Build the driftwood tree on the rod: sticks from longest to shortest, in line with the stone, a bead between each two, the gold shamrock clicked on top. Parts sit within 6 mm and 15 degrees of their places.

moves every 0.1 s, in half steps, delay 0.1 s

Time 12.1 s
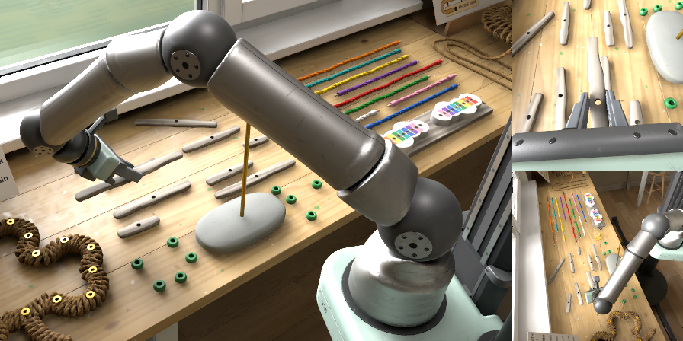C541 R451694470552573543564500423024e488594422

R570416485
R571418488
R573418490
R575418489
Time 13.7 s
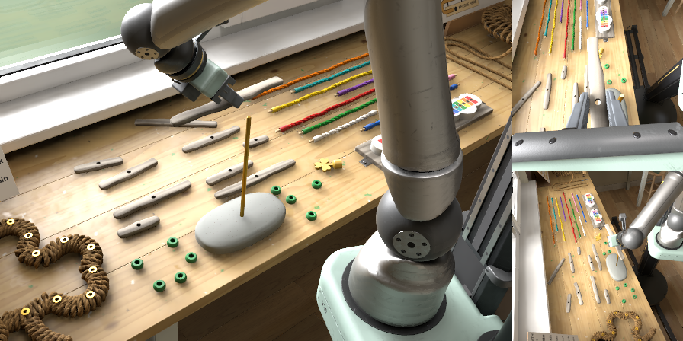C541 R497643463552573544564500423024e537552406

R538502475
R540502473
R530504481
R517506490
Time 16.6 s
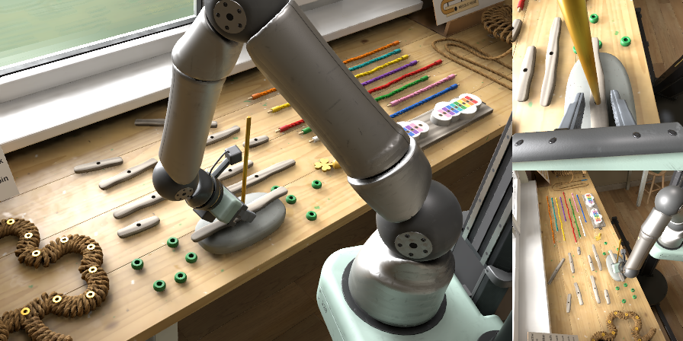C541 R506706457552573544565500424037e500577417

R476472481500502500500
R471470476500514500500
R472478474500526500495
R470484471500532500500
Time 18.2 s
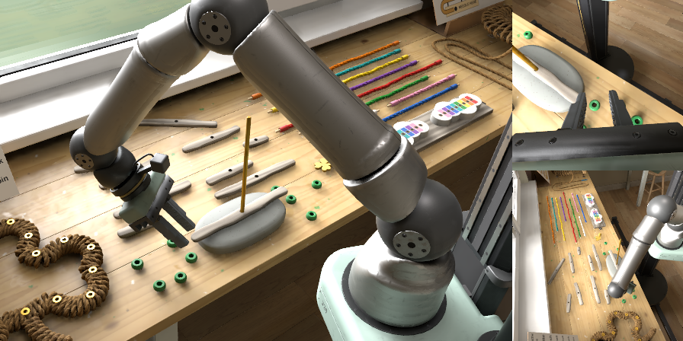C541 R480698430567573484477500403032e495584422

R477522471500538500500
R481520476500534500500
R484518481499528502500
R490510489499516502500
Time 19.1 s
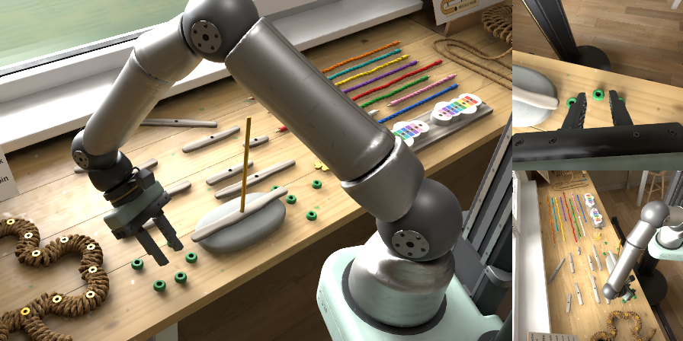C541 R474703423558573465448500415032e493589426

R520542489
R520546489
R517538490
R512524493
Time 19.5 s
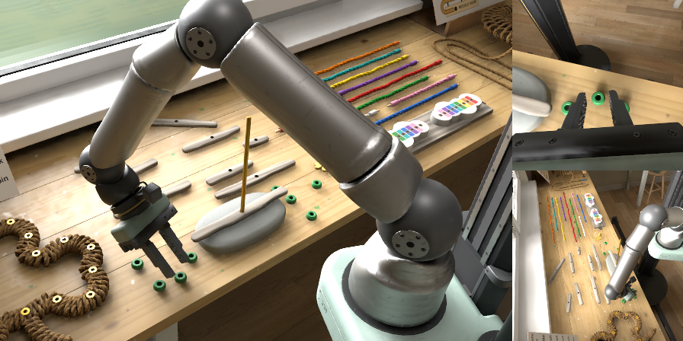C541 R477710421558573465448500415032e491592426

R507514496
hold
R502502499
R500502500500500500468
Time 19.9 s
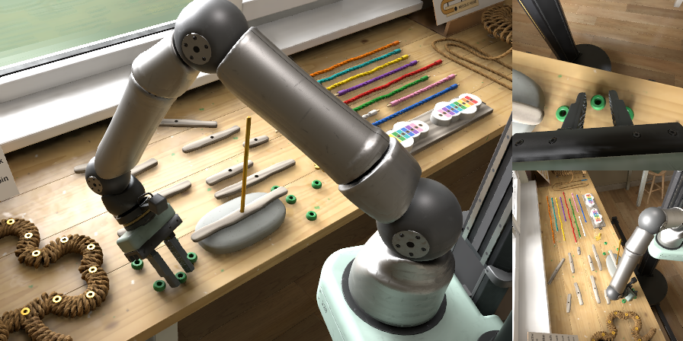C541 R479714420558573465448500415032e490594426

hold
R500500500
hold
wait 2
R490480506
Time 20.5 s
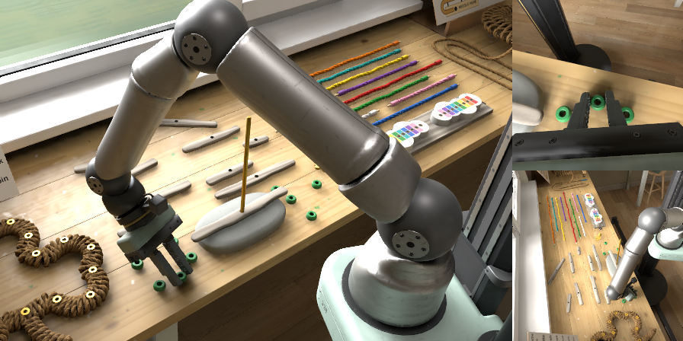C541 R479714420558573465448500415022e489594426

R482460512500502500500
R481450516500516500500
R483448516498530499500
R487444519498536499500
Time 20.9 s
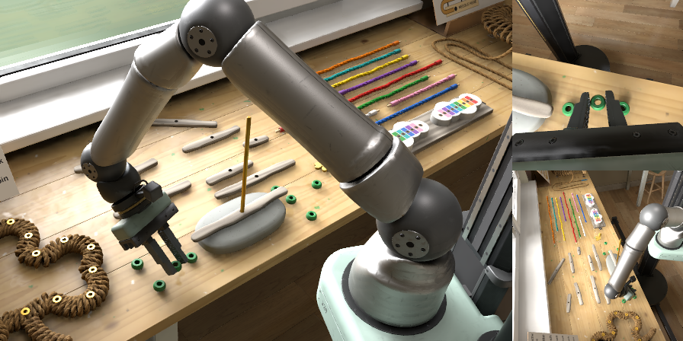C541 R476707422556573462444500417022e492590427

R488442522500538500500
R492440523500538500500
R495440526498538499500
R499438527498538499500e547466519
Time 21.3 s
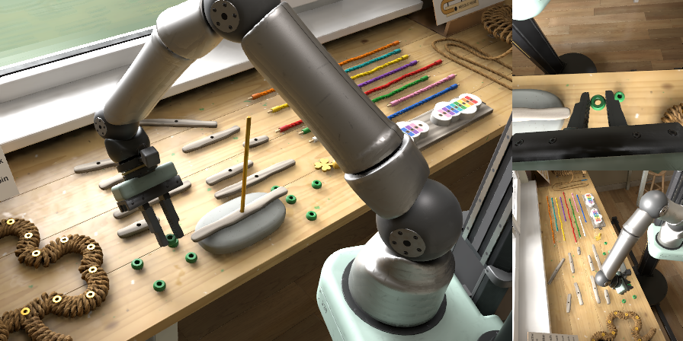C541 R474694427543573447423500437022e500583430

R501436527498538499500
R505434528498538499500
R506434531498538499500
R512432532500538500500
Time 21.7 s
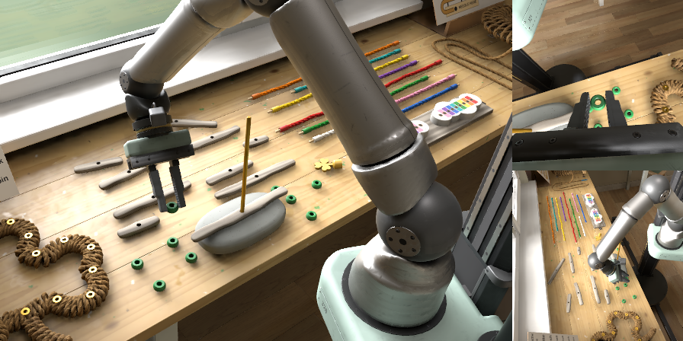C541 R474680433526573436408500462022e511574432

R519430532501538498500
R523430531498538499500
R527432530498538499500
R537434526500538500500
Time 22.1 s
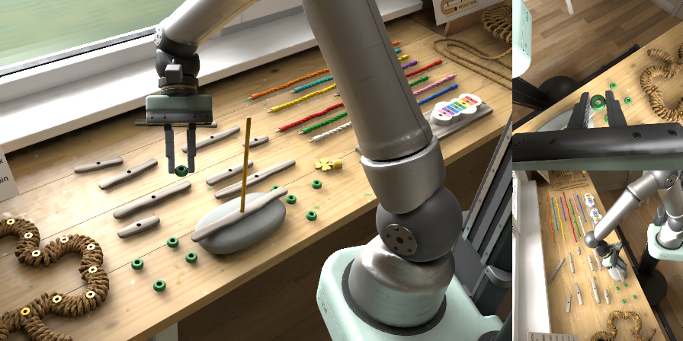C541 R478665440507572431400500490022e523565430

R542438521500538500500
R549446517500538500500
R554452514500538500500
R558458509500536500500
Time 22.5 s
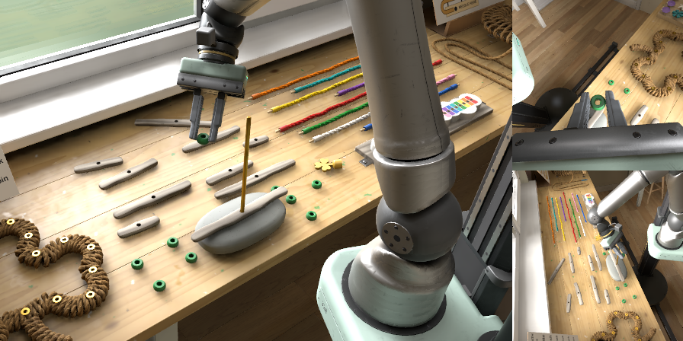C541 R487651445486572432402500520022e537557424

R561464506501536498500
R561472506501538498500
R559478505500538500500
R554486508500538500500
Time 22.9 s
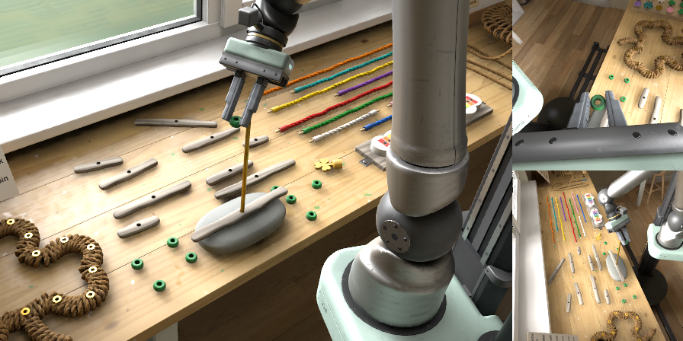C541 R502643446465573441414500551022e554550411

R547492508501536498500
R533500509501532498500
R520508509500526500500
R510508509500518500500
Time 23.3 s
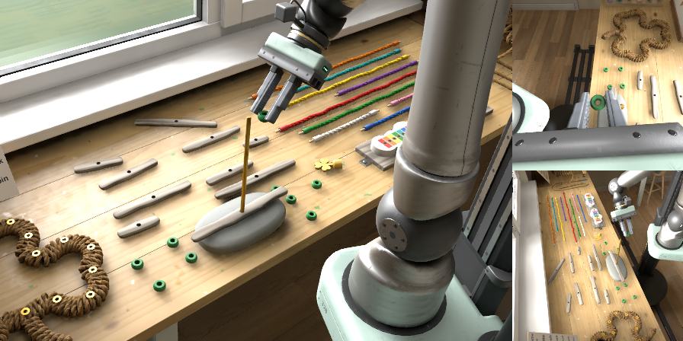C541 R510641448452573451428500570022e561548405

R505506505501512498500
hold
hold
hold
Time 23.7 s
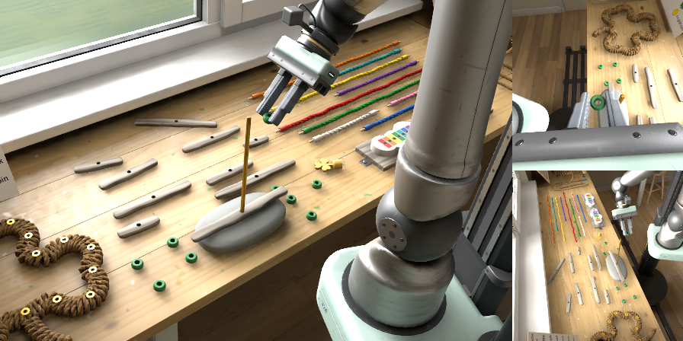C541 R512643449448573456435500576022e562548403

R480500513
R462502525
R460504527
R470504521
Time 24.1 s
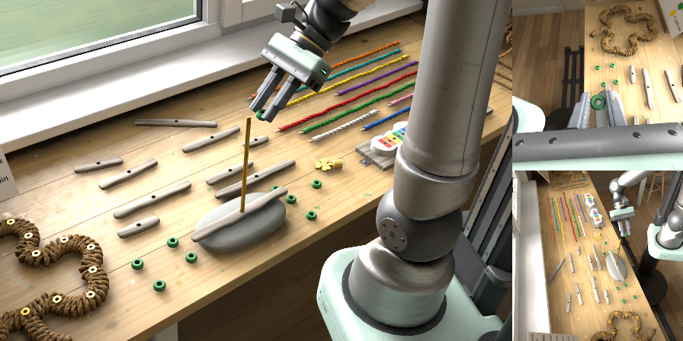C541 R507643452449573456435501576022e560549406

R482506512
R493508504
R498510499
R500516500
